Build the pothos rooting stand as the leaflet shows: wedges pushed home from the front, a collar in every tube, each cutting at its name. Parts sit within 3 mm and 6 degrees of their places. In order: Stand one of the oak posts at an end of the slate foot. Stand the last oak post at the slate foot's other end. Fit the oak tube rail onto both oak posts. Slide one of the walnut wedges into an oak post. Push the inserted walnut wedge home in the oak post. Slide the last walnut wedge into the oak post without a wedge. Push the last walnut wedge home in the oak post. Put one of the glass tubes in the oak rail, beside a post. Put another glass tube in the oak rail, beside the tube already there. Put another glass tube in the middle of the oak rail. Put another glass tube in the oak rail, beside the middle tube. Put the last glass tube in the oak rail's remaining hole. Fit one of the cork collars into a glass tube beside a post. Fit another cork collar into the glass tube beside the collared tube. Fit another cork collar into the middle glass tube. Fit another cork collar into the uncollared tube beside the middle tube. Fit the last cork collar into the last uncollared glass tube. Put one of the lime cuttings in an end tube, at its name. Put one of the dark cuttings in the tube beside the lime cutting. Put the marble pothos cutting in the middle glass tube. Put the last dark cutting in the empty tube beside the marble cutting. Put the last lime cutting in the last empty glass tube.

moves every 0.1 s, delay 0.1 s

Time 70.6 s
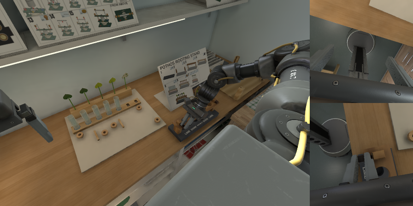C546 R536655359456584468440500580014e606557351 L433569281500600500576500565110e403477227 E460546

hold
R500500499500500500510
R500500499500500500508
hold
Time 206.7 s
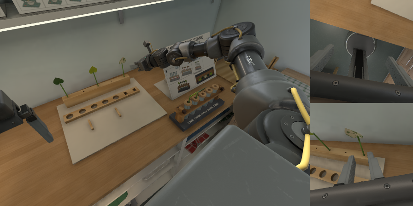C546 R464614436425546548554499584026e562554370 L433570281500600500576500565110e403477227 E460546

R472513517e463516504
R485508510
hold
R501499501
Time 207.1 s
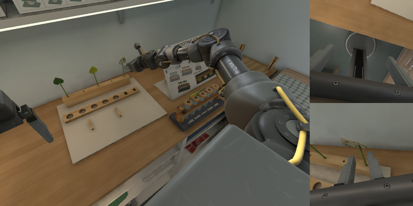C546 R456618440425545549555499584026e552558371 L433570281500600500576500565110e404477227 E460546

hold
R501500500
R497502502
R491505507501500501500
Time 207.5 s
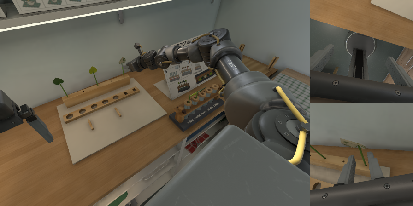C546 R456618440426545549555499584026e552558371 L433570281500600500576500565110e403477227 E460546

R486508510
R485509510
R487507508
R491505505
